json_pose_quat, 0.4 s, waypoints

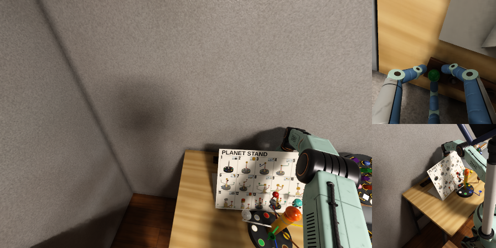R 630 -276 29, 4 -9 -99, 16 98 -9, 35, tips 0 -25 147, 22 13 146, -22 13 147. Base. Camera 58 221 733, 79 10 -61, 12 -99 0
{"arm": {"position": [0.630, -0.276, 0.029], "rotation": [0.022, 0.080, 0.995, -0.045], "gripper": 0.035, "thumb": [0.000, -0.025, 0.147], "index": [0.022, 0.013, 0.146], "middle": [-0.022, 0.013, 0.147]}, "base": [0.000, 0.000, 0.000]}

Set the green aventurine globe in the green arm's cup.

{"arm": {"rotation": [0.017, 0.078, 0.996, -0.043], "gripper": 0.022, "thumb": [0.000, -0.018, 0.147], "index": [0.017, 0.010, 0.147], "middle": [-0.015, 0.009, 0.147]}, "base": [-0.001, 0.000, 0.000]}
